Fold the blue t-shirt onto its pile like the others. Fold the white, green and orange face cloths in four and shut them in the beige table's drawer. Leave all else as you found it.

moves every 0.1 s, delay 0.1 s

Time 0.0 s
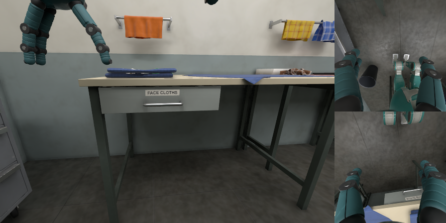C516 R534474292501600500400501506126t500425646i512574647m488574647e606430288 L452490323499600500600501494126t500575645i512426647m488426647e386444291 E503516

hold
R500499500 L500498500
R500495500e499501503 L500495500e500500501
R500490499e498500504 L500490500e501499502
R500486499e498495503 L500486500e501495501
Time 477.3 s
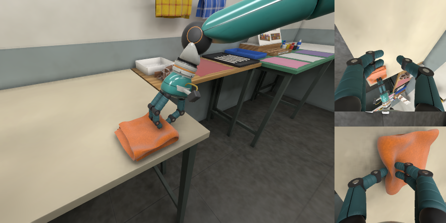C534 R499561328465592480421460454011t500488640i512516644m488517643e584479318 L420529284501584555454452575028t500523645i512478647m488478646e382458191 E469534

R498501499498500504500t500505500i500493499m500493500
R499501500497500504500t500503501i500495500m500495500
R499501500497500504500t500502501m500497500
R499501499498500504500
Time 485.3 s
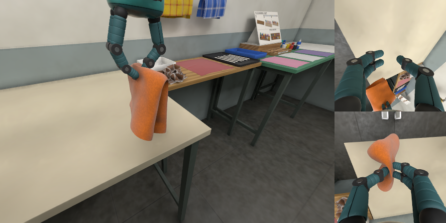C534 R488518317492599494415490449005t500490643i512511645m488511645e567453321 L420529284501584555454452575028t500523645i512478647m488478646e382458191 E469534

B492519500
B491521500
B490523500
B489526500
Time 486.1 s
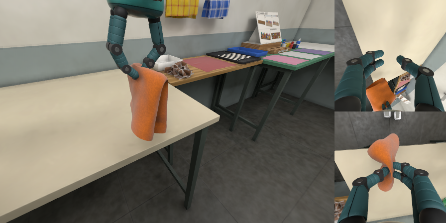C534 R488518317492600494415490449005t500490643i512511645m488511645e567453321 L420529284501584555454452575028t500523645i512478647m488478646e382458191 E469534

B485534500
B484535500
B484536500
B484537500
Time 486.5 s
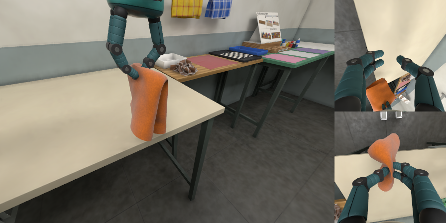C534 R488518317492600494415490449005t500490643i512511645m488511645e567453321 L420529284501584555454452575028t500523645i512478647m488478646e382458191 E469534

B483538500
B483539499
B483539499
B483539500
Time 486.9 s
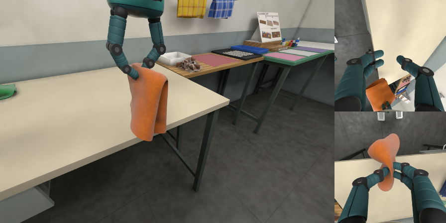C534 R488518317492600494415490449005t500490643i512511645m488511645e567453321 L420529284501584555454452575028t500523645i512478647m488478646e382458191 E469534

B482539500
B482539500
B483539500
B483538500
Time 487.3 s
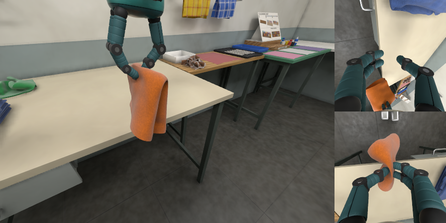C534 R488518317492600494415490449005t500490643i512511645m488511645e567453321 L420529284501584555454452575028t500523645i512478647m488478646e382458191 E469534

B483538500
B484537500
B485536500
B485534500
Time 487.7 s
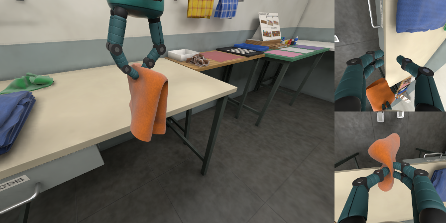C534 R488518317492600494415490449005t500490643i512511645m488511645e567453321 L420529284501584555454452575028t500523645i512478647m488478646e382458192 E469534

B485533500
B486532500
B486530500
B487528500
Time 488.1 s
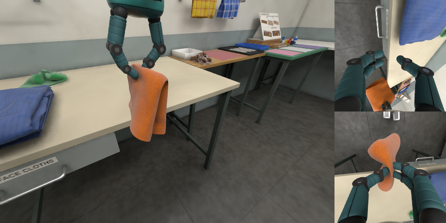C534 R488518317492600494415490449005t500490643i512511645m488511645e567453321 L420529284501584555454452575028t500523645i512478647m488478646e382458192 E469534

B488526500
B490524500
B491522500
B491520500
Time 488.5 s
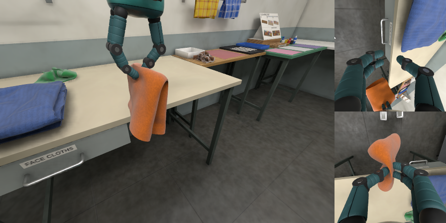C534 R488518317492600495415490449005t500490643i512511645m488511645e567453321 L420529284501584555454452575028t500523645i512478647m488478646e382458192 E469534

B492518500
B493515500
B494512500
B496510500
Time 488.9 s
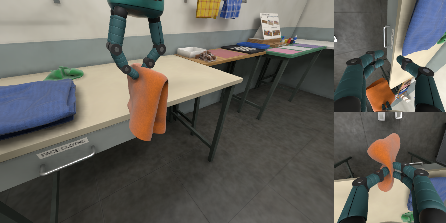C534 R488518317492600495415490449005t500490643i512511645m488511645e567453321 L420529284501584555454452575028t500523645i512478647m488478646e382458192 E469534

B497508500
B498505500
hold
hold
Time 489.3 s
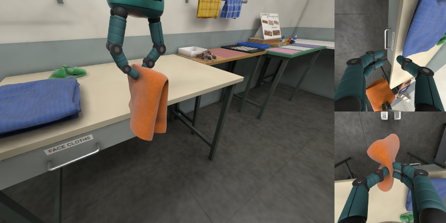C534 R488518317492600495415490449005t500490643i512511645m488511645e567453321 L420529284501584555454452575028t500523645i512478647m488478646e382458192 E469534

hold
hold
hold
hold
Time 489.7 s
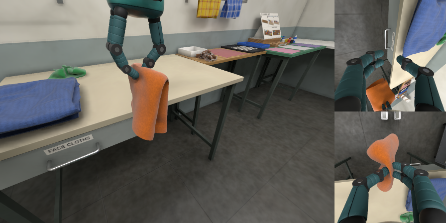C534 R488518317492600494415490449005t500490643i512511645m488511645e567453321 L420529284501584555454452575028t500523645i512478647m488478646e382458191 E469534

hold
hold
hold
E514500
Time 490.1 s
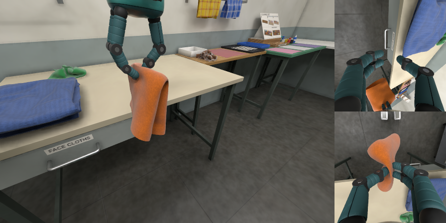C534 R488518317492600494415490449005t500490643i512511645m488511645e567453321 L420529284501584555454452575028t500523645i512478647m488478646e382458191 E469534

E541500
E575500
E601500
E612500
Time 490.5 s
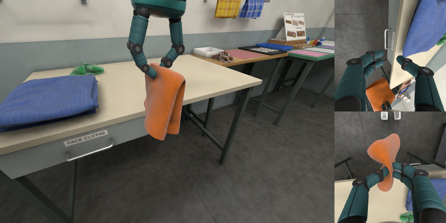C534 R501518318491600496408490462005t500490643i512511645m488511645e580453311 L429529295509584554465452581028t500523645i512478647m488478646e378458209 E477534

E602500
E574500
hold
hold
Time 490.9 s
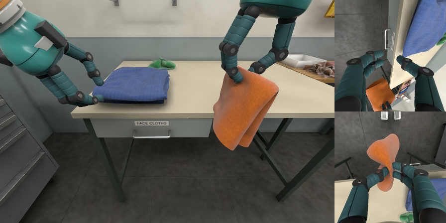C534 R540518309490600500401490505005t500490643i512511645m488511645e608453269 L465529320531584545503452588028t500523645i512478647m488478646e382458264 E502534

hold
hold
hold
hold
